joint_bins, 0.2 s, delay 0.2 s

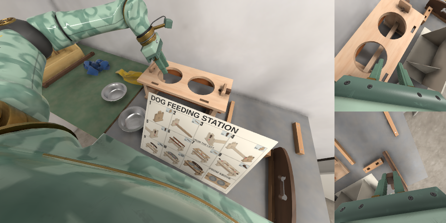R joints 78 75 -62 111 -135 128 8, 413 -398 260, 0 1 -100, -31 -95 -1, 17. L joints 94 59 -84 103 -100 82 -52, 503 218 263, 14 -45 -88, -94 -33 2, 38. Torso joints 350. Base. Camera 124 27 573, 48 23 -84, 43 -90 0

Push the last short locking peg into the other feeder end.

128 128 128 128 128 128 128 1 128 128 128 128 128 128 128 88 128 132 141 145
